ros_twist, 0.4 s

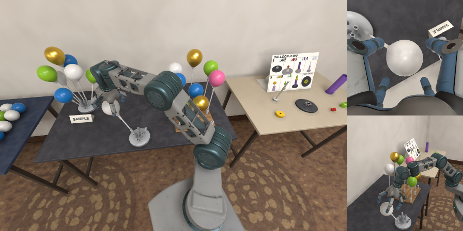R 667 271 1021, 35 18 -92, 92 12 38, 120, tips 0 -70 157, 69 0 157, 0 69 157, -70 0 157. Base. Camera 14 137 1565, 62 -23 -75, -34 -94 0

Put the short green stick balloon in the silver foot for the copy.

twist: {linear: {x: -0.079, y: -0.111, z: 0.079}, angular: {x: 0.26, y: -0.44, z: -0.20}}
gripper: {position: 0.121}
thumb: {thumb_x: 0.000, thumb_y: 0.000, thumb_z: 0.000}
index: {index_x: 0.000, index_y: 0.000, index_z: 0.000}
middle: {middle_x: 0.000, middle_y: 0.000, middle_z: 0.000}
ring: {ring_x: 0.000, ring_y: 0.000, ring_z: 0.000}
cmd_vel: {linear: {x: 0.000, y: 0.000}, angular: {z: 0.000}}
